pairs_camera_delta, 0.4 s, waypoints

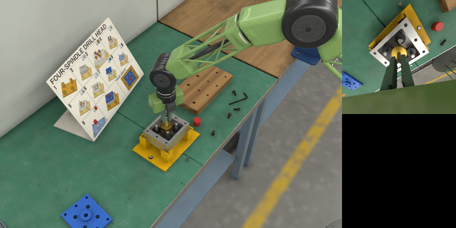R -17 24 1398, 0 66 75, 89 -34 30, 11. Base. Camera 1202, 0 -66 -75

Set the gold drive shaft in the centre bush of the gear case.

position x=+0 y=+6 z=+7 grip=-11 | base forward=+0 left=+0 turn_left=+0.0
